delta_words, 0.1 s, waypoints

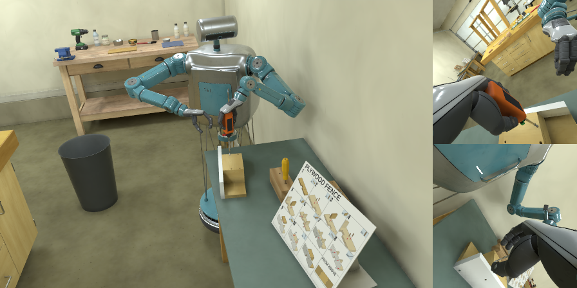R -126 872 1798, 39 81 -43, 90 -43 0, 40, tips 15 20 125, 21 74 125, 4 75 125. L -7 797 1662, -4 100 -2, 88 5 47, 35, tips 16 -21 124, 29 -70 125, 4 -73 125. Base. Camera 1055, -4 47 88, 100 8 0

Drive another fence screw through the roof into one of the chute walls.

R near 1 ccw 1 close 1t500500500i500500500m500499500 L right 1 down 11 tipaway 1 tipright 1 close 15t505454479i491530488m500517495 B500500500
